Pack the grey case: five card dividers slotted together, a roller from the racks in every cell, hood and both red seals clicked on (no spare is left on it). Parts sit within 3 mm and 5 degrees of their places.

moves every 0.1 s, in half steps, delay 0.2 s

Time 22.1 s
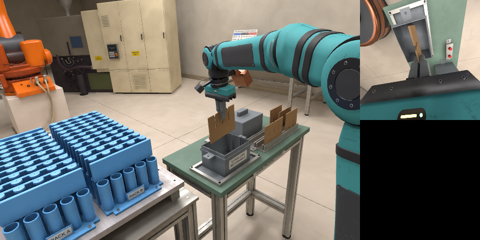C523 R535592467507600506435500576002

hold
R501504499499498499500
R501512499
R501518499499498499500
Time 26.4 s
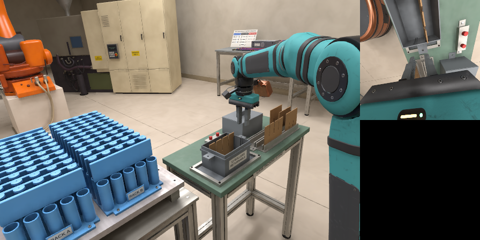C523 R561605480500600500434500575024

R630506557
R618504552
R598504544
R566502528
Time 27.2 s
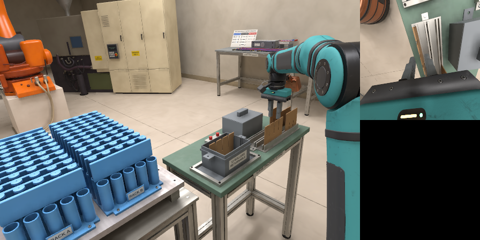C523 R597608496500600500434500575024

R499512499
R500528500
R500546500
R501552499
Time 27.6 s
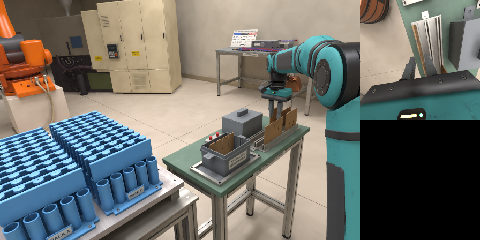C523 R598609497501600500434500575024

R500548497
R500542497
R500526497
hold
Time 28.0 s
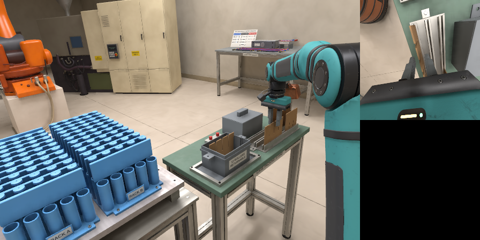C523 R598618497501600500434501575024

hold
R501496499500500500476
hold
hold
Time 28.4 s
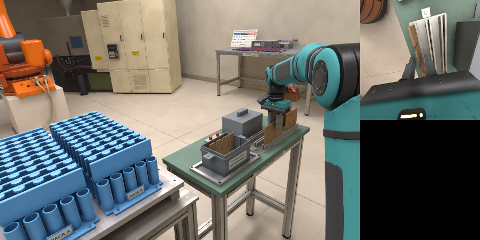C523 R597620497501600500434500575024

hold
R500494497
R500474497
R500448497
R500414497
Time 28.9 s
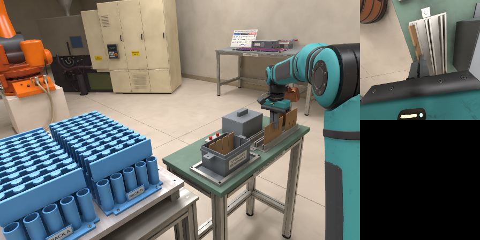C523 R597620497501600500434501575002

R497388494503500500500
R482378484
R462382470503500497500
R434408453503500497500
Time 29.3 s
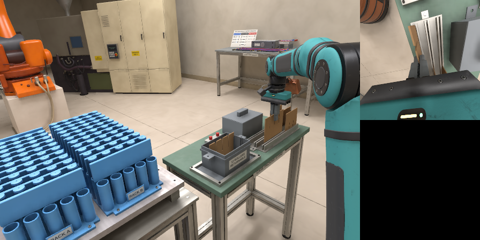C523 R597609497501600500434500575002

R413436441504500496500
R399466432
R394486427503500497500
R392496425
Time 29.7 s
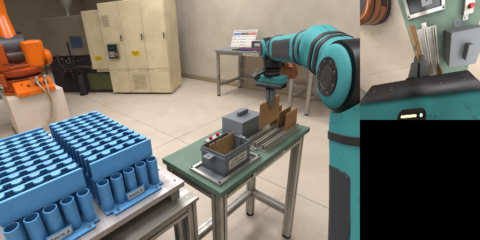C523 R588592490503600502434500575002

R391500424501500499500
R391498424501500499500
R392500425501500499500
R392500425501500499500
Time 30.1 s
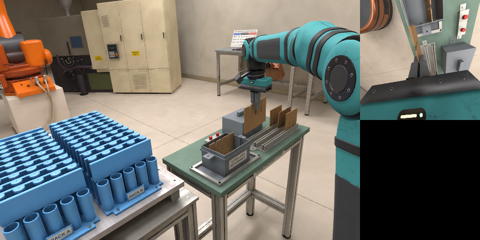C523 R569590478505600504434500576002

R395502428503500500500
R411506437503500500500
R433506452
R461506472500500500500
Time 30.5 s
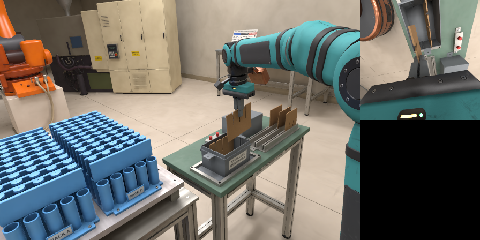C523 R550591465506600505434500576002

hold
hold
hold
hold
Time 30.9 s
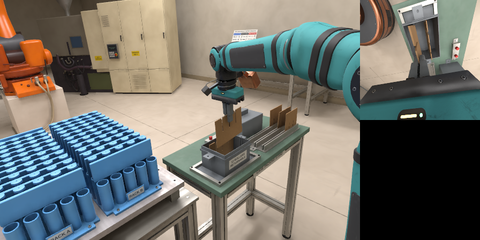C523 R541592459507600506434500576002

R501504496
R501514496
R501520496
R500520497
R498516496
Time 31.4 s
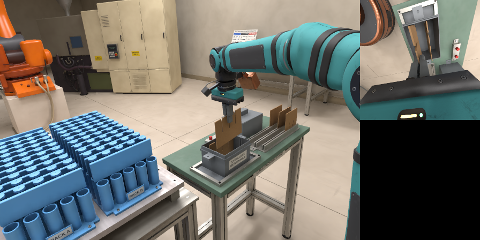C523 R541593459507600506434500576002

R497516494
R500516494
R503520497499498504500
R506526503495500509500
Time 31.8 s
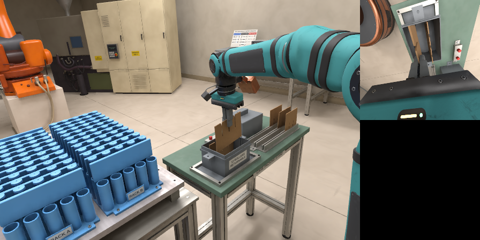C523 R540597459507600506434500575002

R509534505492500512500
R507548504492500509500
R507558501495500506500
R504566498
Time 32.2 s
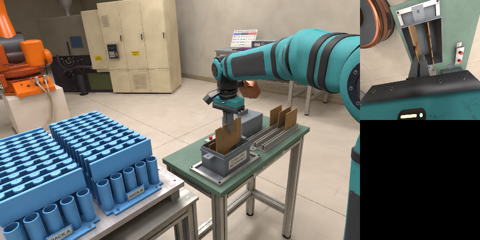C523 R541602459503600503434499575002

R503566500
R501558499
R501546499
R500532497
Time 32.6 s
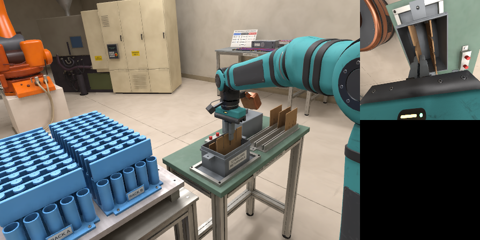C523 R542613460500600500434500575002

R500522497
hold
hold
hold
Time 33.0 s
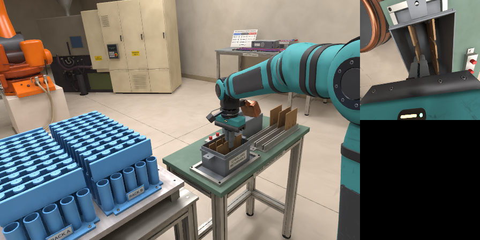C523 R542620460500600501434500575002

R501498499500500500522
hold
hold
R500498497
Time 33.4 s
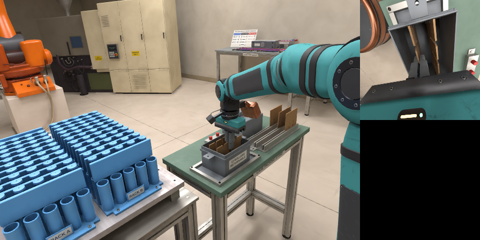C523 R542621460500600501434500575008

R500494497
R500476497
R501450499
R507422501
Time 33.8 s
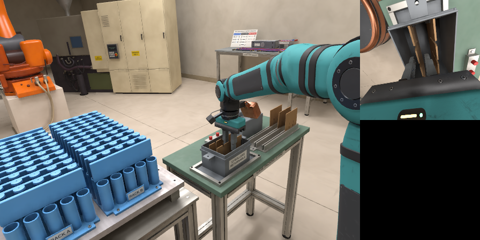C523 R542621460500600500434500575024

R514410508
R538424524
R563452544
R588480561
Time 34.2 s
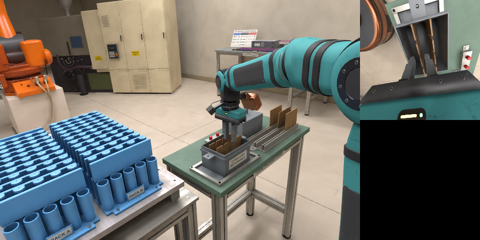C523 R542610461500600501434500575024

R599494569
R604500573
R605502575
R607504576
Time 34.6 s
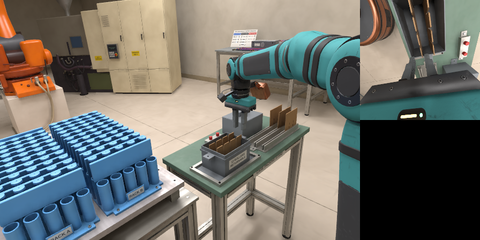C523 R555605470500600500434500575024

R608504575
R608502575
R607502576
R607502576
